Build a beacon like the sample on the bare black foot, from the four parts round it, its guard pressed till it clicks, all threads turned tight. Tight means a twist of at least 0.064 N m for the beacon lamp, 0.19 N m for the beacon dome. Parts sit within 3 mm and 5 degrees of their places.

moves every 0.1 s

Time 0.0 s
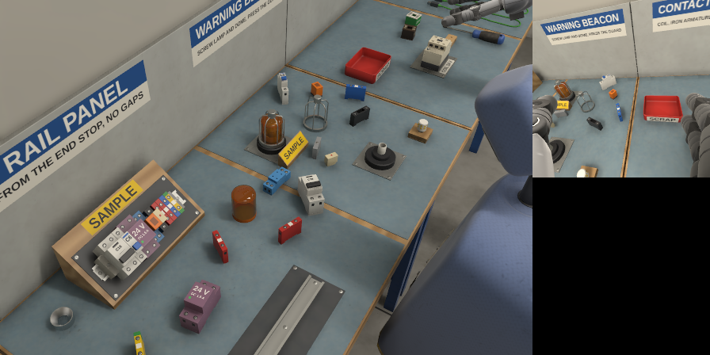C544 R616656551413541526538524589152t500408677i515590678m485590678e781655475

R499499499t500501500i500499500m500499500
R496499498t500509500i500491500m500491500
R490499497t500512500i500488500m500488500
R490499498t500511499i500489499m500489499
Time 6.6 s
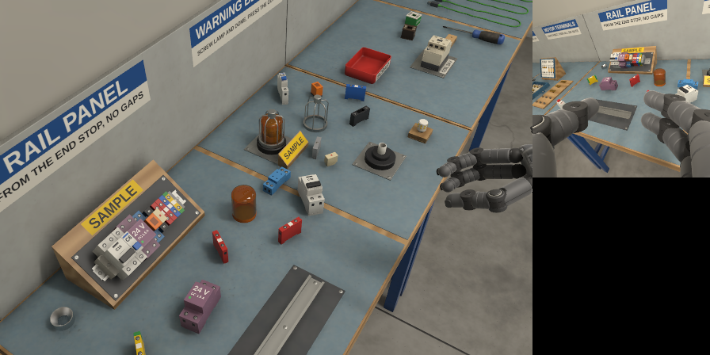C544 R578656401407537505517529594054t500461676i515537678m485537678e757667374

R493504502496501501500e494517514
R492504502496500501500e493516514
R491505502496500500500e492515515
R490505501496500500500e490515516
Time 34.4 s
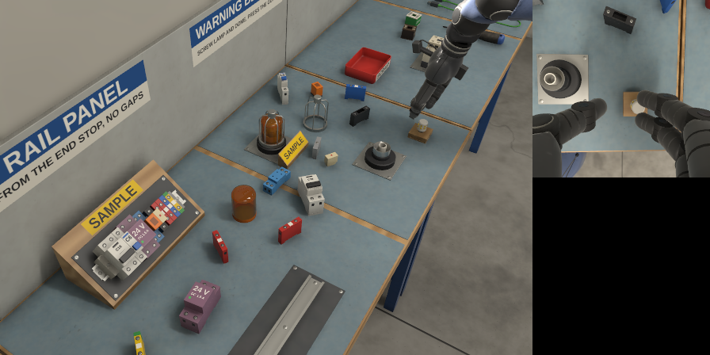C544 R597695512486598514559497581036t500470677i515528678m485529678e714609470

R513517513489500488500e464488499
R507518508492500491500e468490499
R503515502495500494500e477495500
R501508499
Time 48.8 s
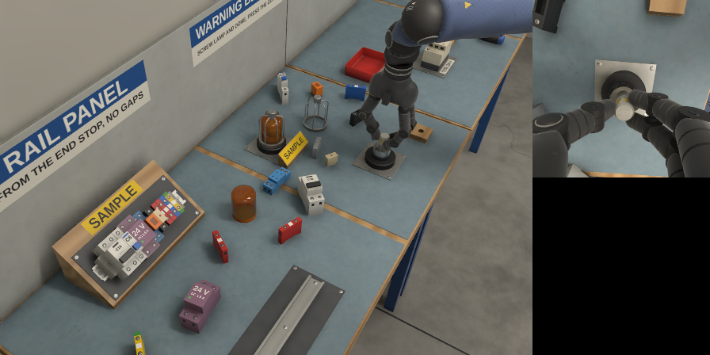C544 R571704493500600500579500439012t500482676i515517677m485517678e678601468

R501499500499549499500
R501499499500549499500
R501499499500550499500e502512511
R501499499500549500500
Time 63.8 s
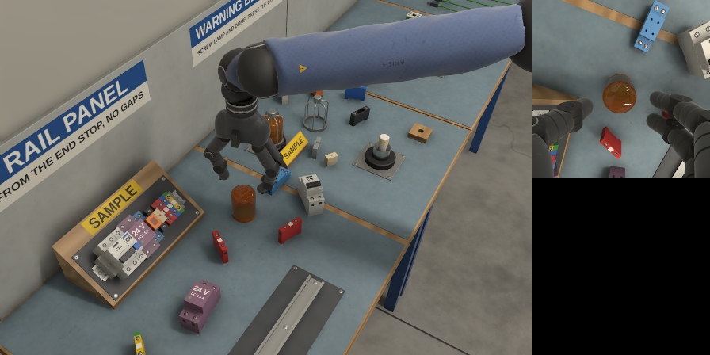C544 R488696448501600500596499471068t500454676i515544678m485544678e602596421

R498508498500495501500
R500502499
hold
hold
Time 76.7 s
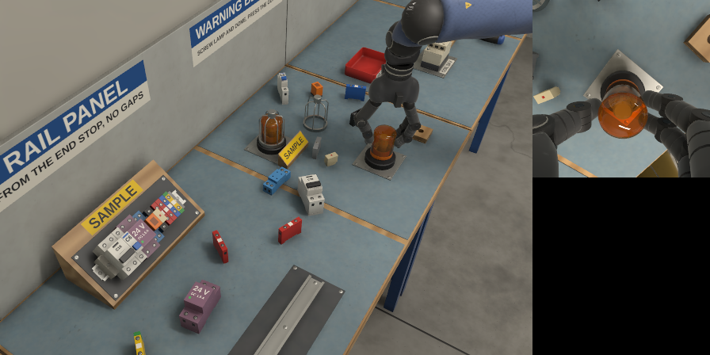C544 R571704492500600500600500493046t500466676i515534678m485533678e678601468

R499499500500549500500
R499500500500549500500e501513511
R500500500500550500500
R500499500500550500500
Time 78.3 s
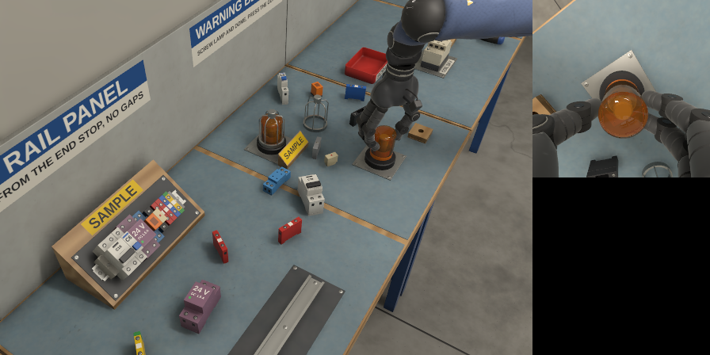C544 R572704492500600500406500465046t500466676i515534678m485533678e680611475

R499500498500547500500
R500500498500547500500e500509507
R499499498499545500500e499500500
R499499498499543500500e499496497
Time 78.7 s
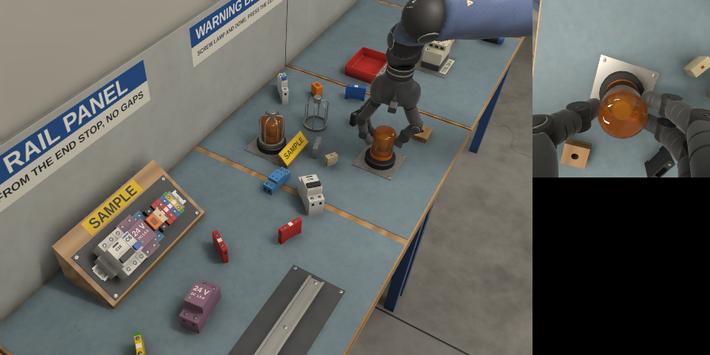C544 R572704492500600500409500541046t500465676i515534678m485533678e680611476

R499499498500545500500e500502502
R499500498500545500500t500509498i500492498m500493498e500506504
R499500498500537500500t500503500i500498500m500498500e499498498
R499499498500525500500t500499500i500501500m500501500
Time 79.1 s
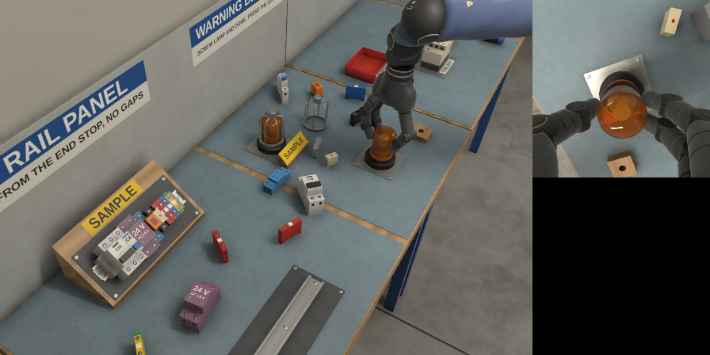C544 R572704492500600501448499585047t500464676i515534678m485534678e680610475

Rt500498500i500503500m500502500
R499500499500496500500t500497500i500503500m500503500
R500499499500476500500t500496500i500505500m500505500
R500498499500459500500t500493500i500506500m500506500
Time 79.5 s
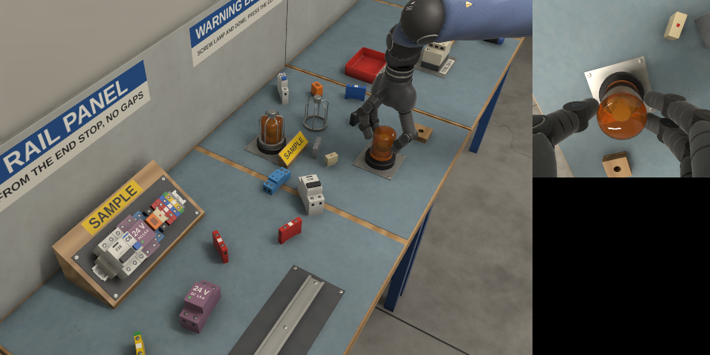C544 R572705492500600500432500573055t500461676i515538678m485538678e680610475

R501498499500453501500t500495500i500504500e500493495
R500499499501452501500t500498500
R500498499501452500500i500501500
R500498499501452500500e497491492
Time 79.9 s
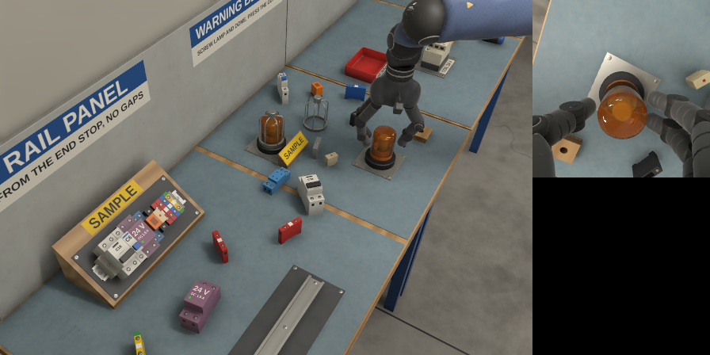C544 R572704492500600500402500518061t500457676i515541678m485541678e680606472

R500499500501453500500
R499498499500452500500e498490492
R499499499500452500500
R499499500501452501500e497490490
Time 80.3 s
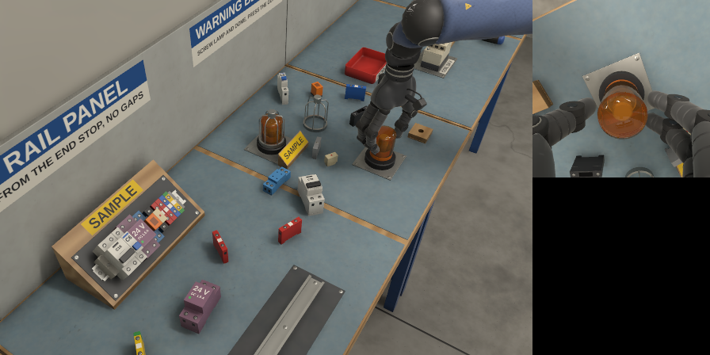C544 R572705493500600500419500441062t500457676i515541678m485541678e679601468

R499498499501452501500
R500498498501451500500
R499498499501451500500e495489489
R498499499500450500500
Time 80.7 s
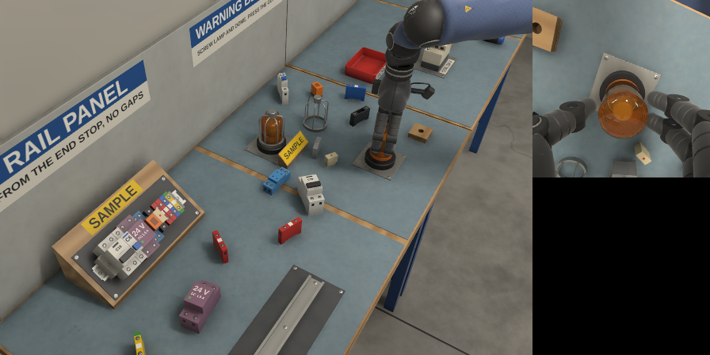C544 R572705493500600501472500404062t500457676i515541678m485541678e677596462

R499498499500450500500e494488488
R499498499501450501500
R499498498501450501500e495488487
R499499498501450501500
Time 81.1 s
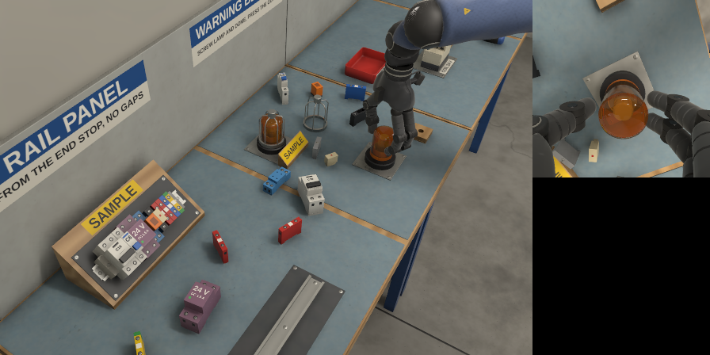C544 R571705493500600500555500416062t500457676i515541678m485541678e675590456

R499498498501450500500
R499498498501451500500e492488484
R499498498500450501500
R500498498500449501500
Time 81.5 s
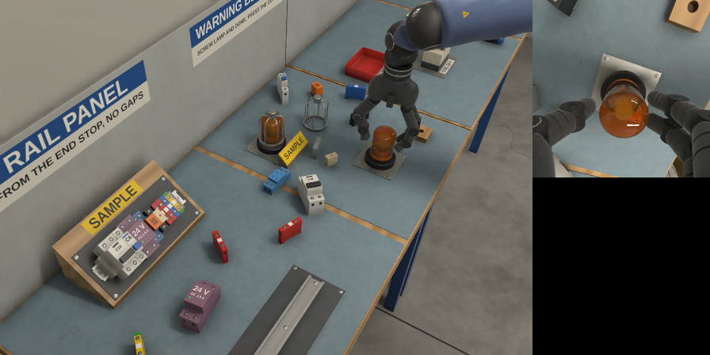C544 R571704492500600500597500477062t500457676i515541678m485541678e672584449

R500499498501448500500e490488482
R500499497501449500500
R500498497501450501500
R500498498500452501500e498498497
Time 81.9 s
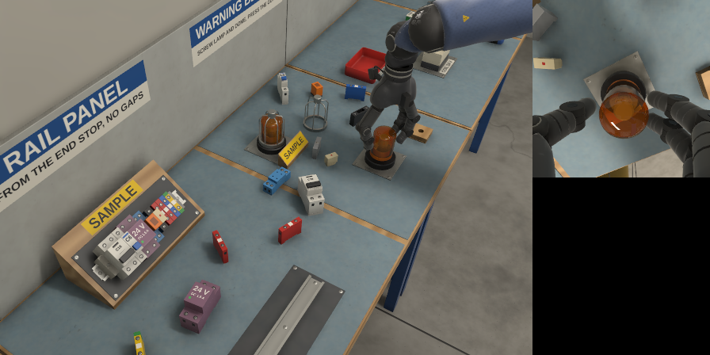C544 R571705492500600501590500544062t500457676i515541678m485541678e668579440

R501498499500453500500e500502504
R500499499501453500500e500503504
R500499498501452501500e500502502
R500498498500454500500t500504500i500496500m500496500e500502502
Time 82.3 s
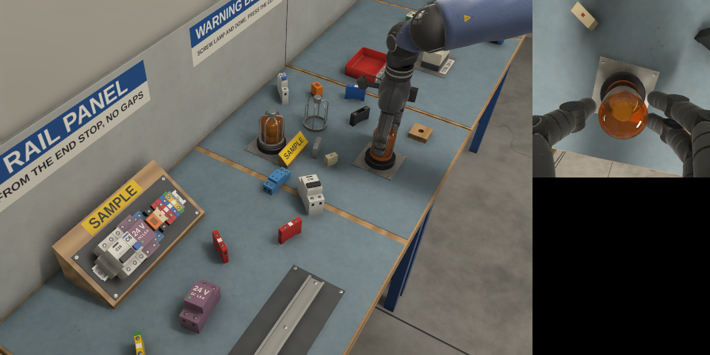C544 R572705492500600500530500595061t500457676i515541678m485541678e669579440

R500498498500461500500t500512500i500488500m500488500e499502503
R500499499500471500500t500512500i500488500e499502503
R500499499501483500500t500501500i500499500m500499500
Rt500503499i500498499m500498499
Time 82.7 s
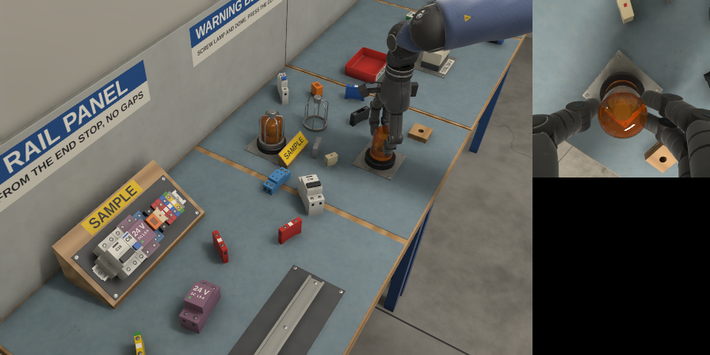C544 R572704492500600501494499600048t500464677i515534679m485535678e668579440

Rt500509497i500494498m500494498
Rt500512497i500491498m500491498
R500499499500504500500t500511497i500492498e503506510
R499499499500522500500t500513497i500489498m500488498e513519530
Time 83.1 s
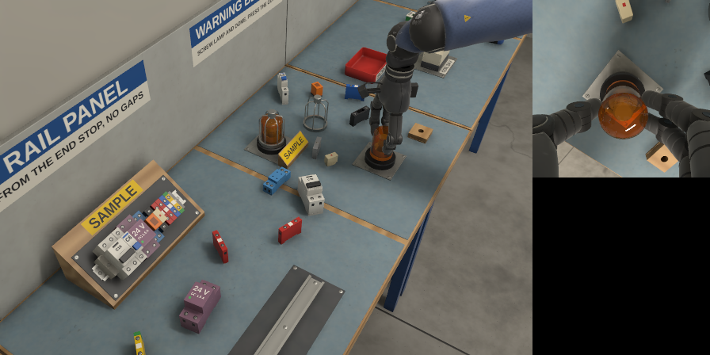C544 R572705492500600501500499600046t500466676i515534678m485535678e669579441

R499499499499542500500
R499499500499551500500
R499499499500552499500
R499499499500551499500
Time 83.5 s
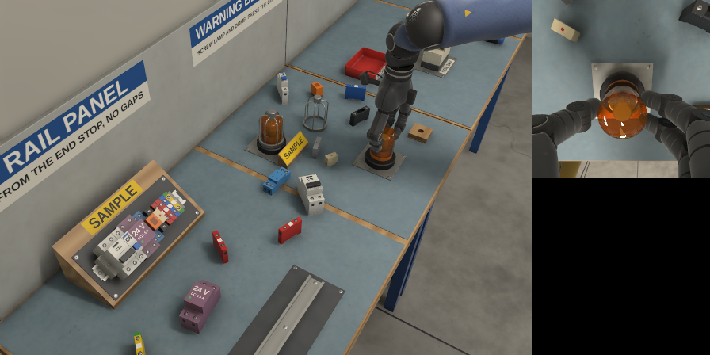C544 R571704492500600501561500579046t500465676i515533678m485534678e674587453

R498500499499550500500
R499500499499550500500
R499500499500550500500
R499499499500549500500e502514514
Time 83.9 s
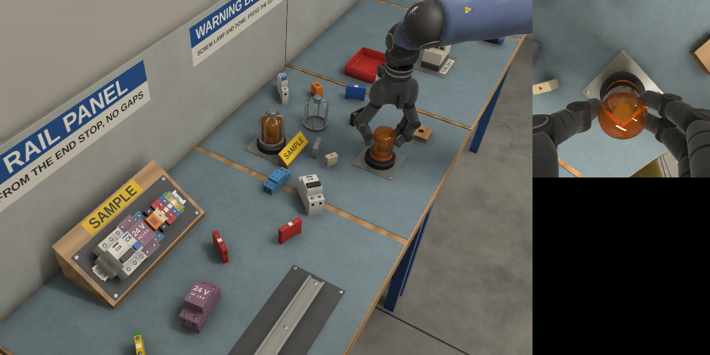C544 R571705492500600501600500507046t500465676i515533678m485534678e677594461

R499500499499549500500
R499500499499550500500
R500500500500549499500e501513513
R500500499500549499500
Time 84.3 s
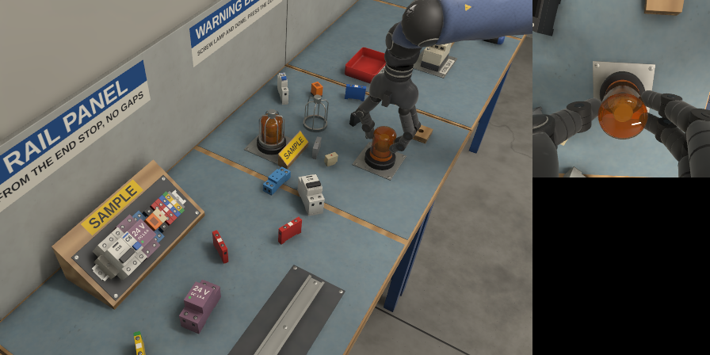C544 R571705493500600501577500437046t500466676i515533678m485534678e678600466

R499500499500549500500e502513512
R500500500499549500500
R500500499499549500500
R500500499500549500500e501513511
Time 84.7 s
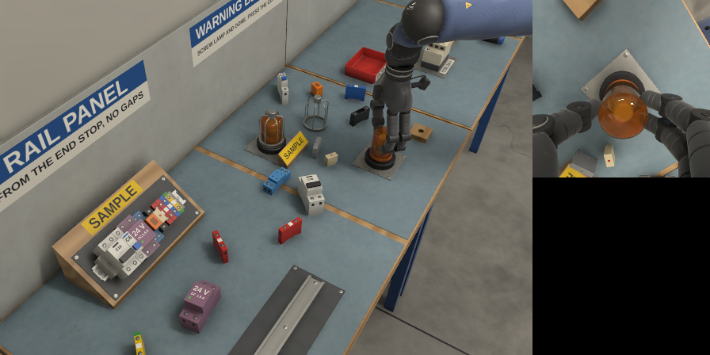C544 R572705493500600500513500401046t500466676i515534678m485534678e679605471

R500500499500549499500
R500500499499549499500e500512509
R499500499499548500500
R500500498500548500500e501511509
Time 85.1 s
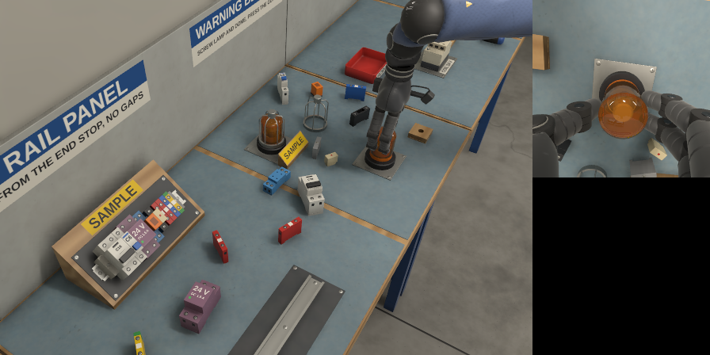C544 R572705493500600500443500418046t500466676i515534678m485534678e680610475

R500500498500547500500
R499500498500547500500e500509507
R499500499499545500500e499497498
R499500499499544500500e499496497
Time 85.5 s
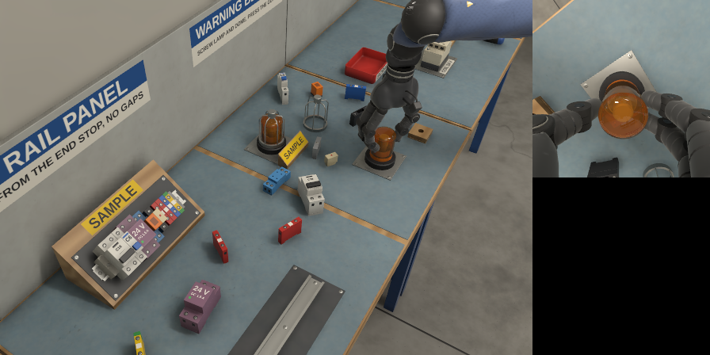C544 R572705492500600500404500473046t500466676i515533678m485534678e680611476

R499500498500543500500
R499500499500543500500
R499500499499541500500t500509498i500493498m500492498e500501501
R499500499499534500500t500503500i500498500m500498500e499488491
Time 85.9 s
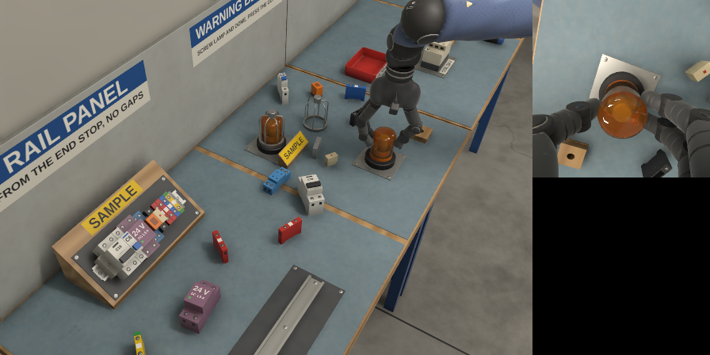C544 R572705492500600500406500535046t500465676i515533678m485534678e680612476

R499500498500524500500t500499500i500501500m500501500
Rt500498500i500503500m500503500
R500500499500496500500t500497500i500504500m500504500
R500499499501476500500t500496500i500505500m500504500
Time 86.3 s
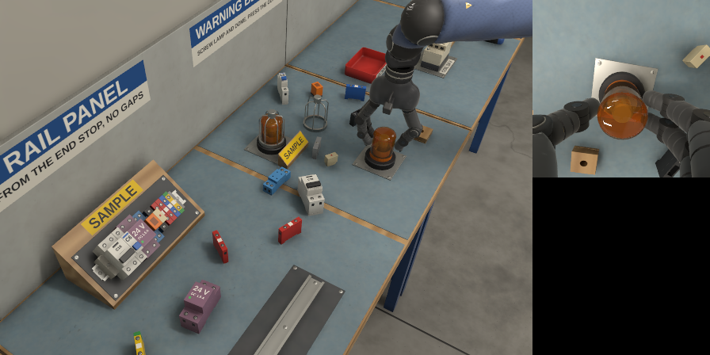C544 R572706492500600500409500541053t500462677i515536678m485537678e680610475

R500498499501460501500t500495500i500506500m500505500
R500498499500453501500
R500498500500452500500e498491493
R499498500501452500500
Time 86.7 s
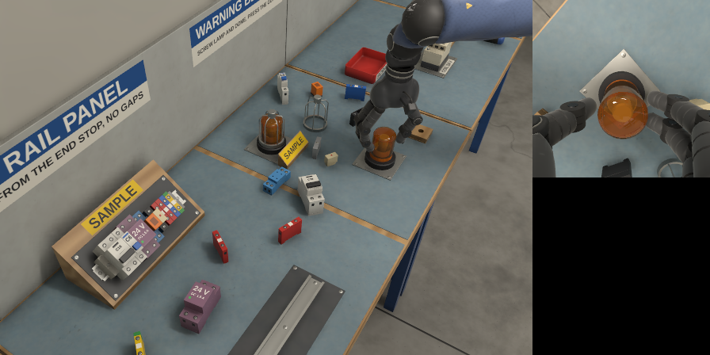C544 R572705493500600500404500472061t500458677i515541678m485541678e680607472

R499498499501453500500
R499499499501453500500e497491492
R500499499501452500500
R499498498501452501500e497489490
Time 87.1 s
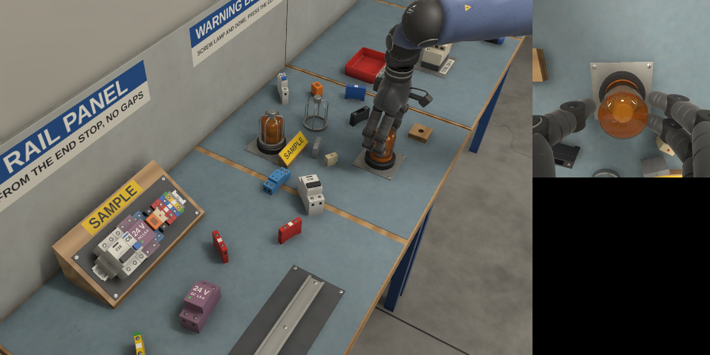C544 R572705493500600500439501421061t500458677i515541678m485541678e679602468

R499498499500451501500
R499498499501451500500
R499499499501450500500e494489488
R499498498501449500500
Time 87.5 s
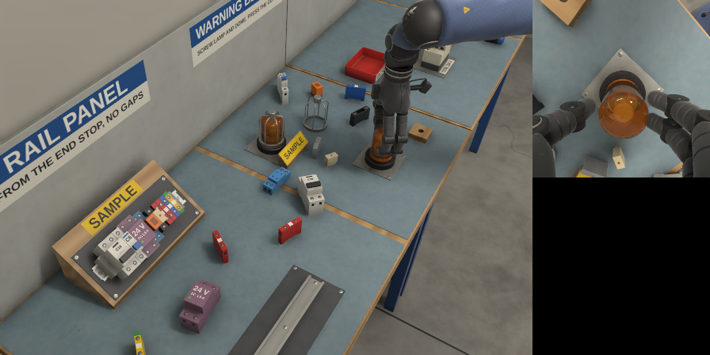C544 R572705493500600500519500402061t500458677i515541678m485541678e677596463

R499498498501450501500
R499498498500451501500e495488488
R499499499500450500500
R499498498501450500500
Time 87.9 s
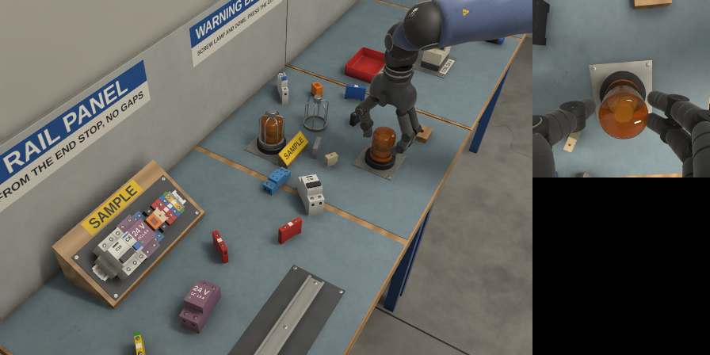C544 R571705493500600500581500442061t500458677i515542678m485541678e675590456

R499499498501450501500
R500498498501451501500e494489485
R500498498501450501500
R500498497501448500500
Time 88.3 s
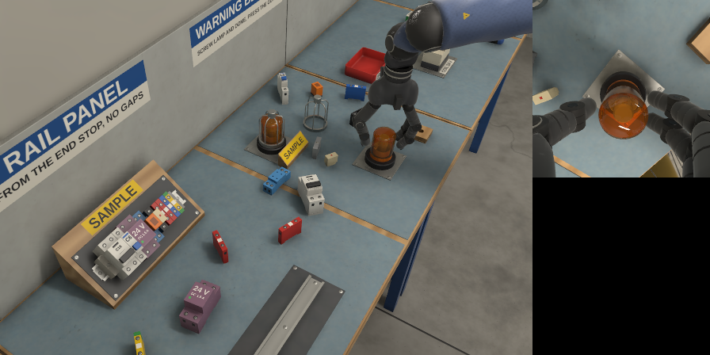C544 R571705492500600501599500514061t500458677i515542678m485541678e672585449

R500498498500447500500e490488483
R500499498500448500500
R500498498501450501500
R500499498501451501500e497497495
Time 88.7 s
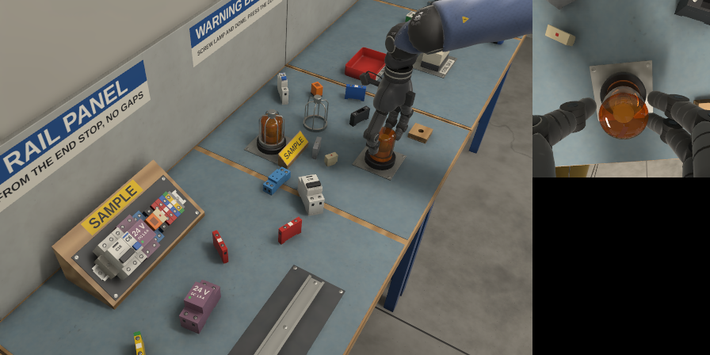C544 R571705492500600501560499580061t500458677i515542678m485541678e668579441

R501498498500452501500e500501502
R501499499500453500500e500502504
R500499499501457500500t500507500i500492500m500492500e500502503
R500499498501465500500t500512500i500488500m500488500e500502503
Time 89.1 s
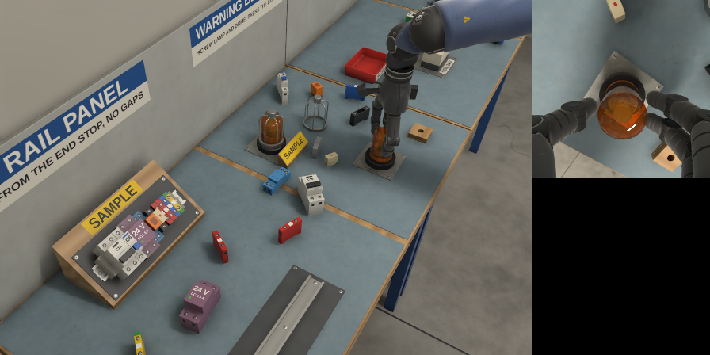C544 R572706492500600501497499600055t500461677i515538678m485538678e668579441

R500498498500475500500t500512500i500488500m500488500
R500498499500489500500t500502499i500499499m500498499
Rt500506498i500496498m500495498
R500499498500500500500t500512496i500492497m500492497
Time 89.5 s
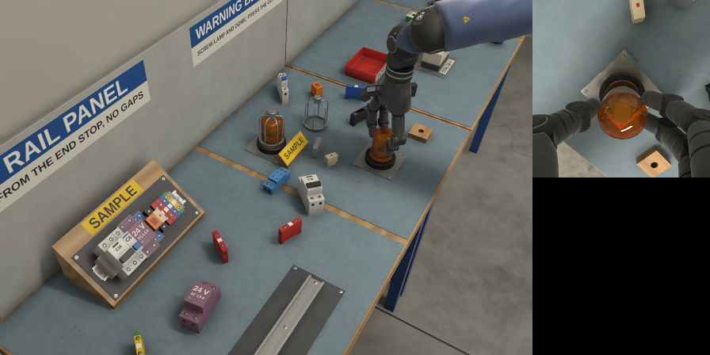C544 R572706492500600500482500598047t500465676i515534678m485534678e668579440

Ri500491498m500491498
R499498498500508500500t500514497i500489498m500489498e506510515
R498498499500524500500e516525537
R499499499500536500500e521538552
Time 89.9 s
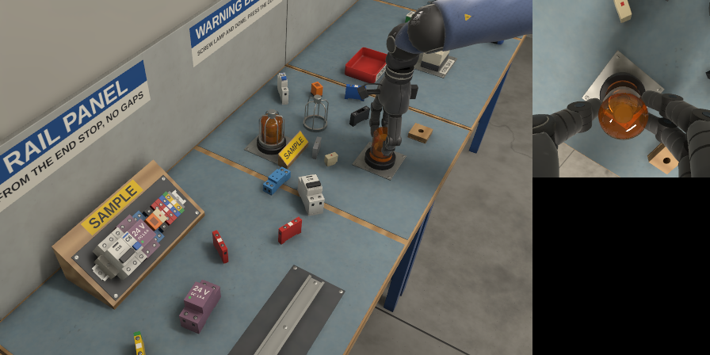C544 R572705492500600501504499600046t500466677i515534678m485534678e672583447

R499499499500541500500m500488497e517541551
R499499499499542499500
R499499499499541499500
R498499499500537499500
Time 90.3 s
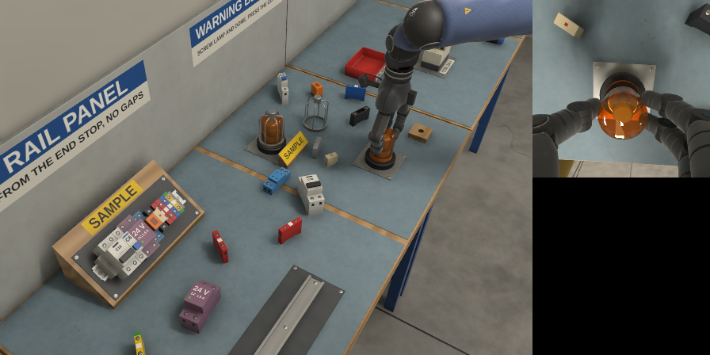C544 R571706492500600500561500579046t500466677i515534678m485534678e677595462

R499499499500529500500
R499499499500522500500
R499499499500520500500
R499499499500519500500
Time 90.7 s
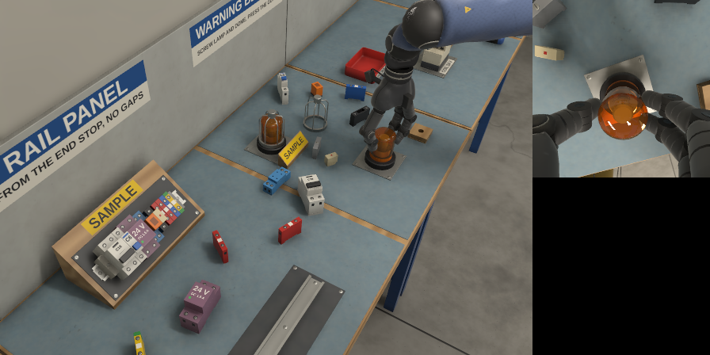C544 R571706492500600501585500553046t500466677i515534678m485534678e678599465

R499499499500519500500
R499499499500520500500
R499499499499520500500
R499499499499519500500e498501501
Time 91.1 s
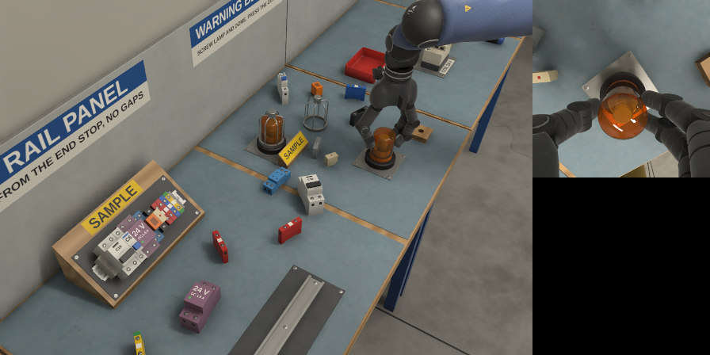C544 R571706492500600500597500526046t500466677i515534678m485534678e678602468

R499499499500519500500
R499499499500520499500e499502501
R499499499500520500500
R499499499500520500500
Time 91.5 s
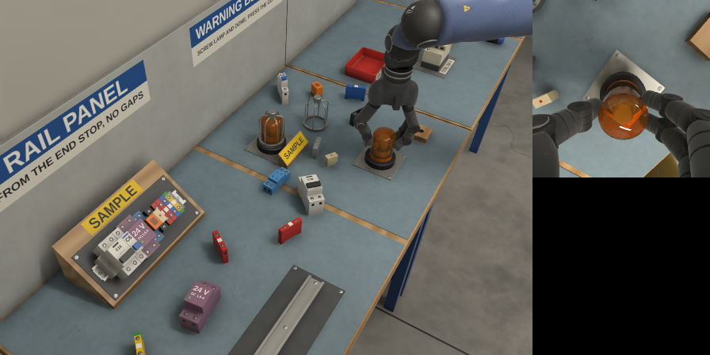C544 R571706492500600501600500497046t500466677i515534678m485534678e678601468

R500499499500520500500
R499499499500518500500
R500499499500499500500
hold
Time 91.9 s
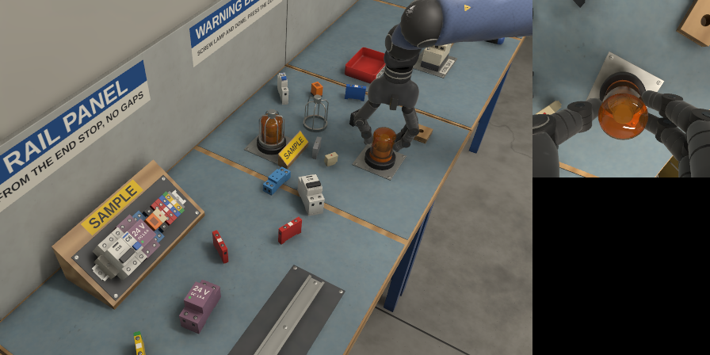C544 R571706492500600501599500486046t500466677i515534678m485534678e678603469

hold
hold
hold
R500499499500503500500
R500499499500506500500
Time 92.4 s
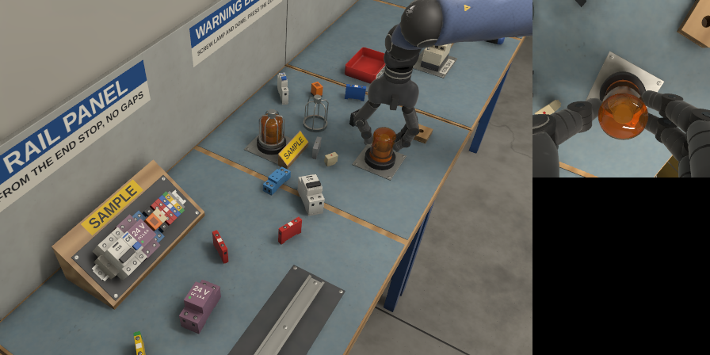C544 R571706492500600500599500484046t500466677i515534678m485534678e679603469

R499499499500507500500
R499499499500507500500
hold
R500498498500502500500
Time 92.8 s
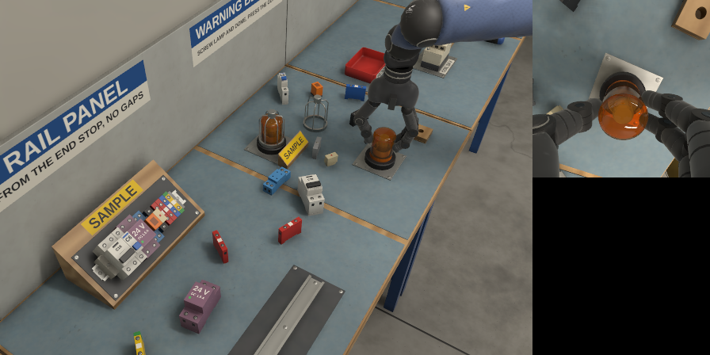C544 R571706493500600500597500476045t500466677i515534678m485534678e679604470

hold
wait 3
R499499499500501500500t500507498i500495499m500494499
R499499499500499500500t500501500i500499500m500499500
R499498498500496500500t500498500i500501500m500501500
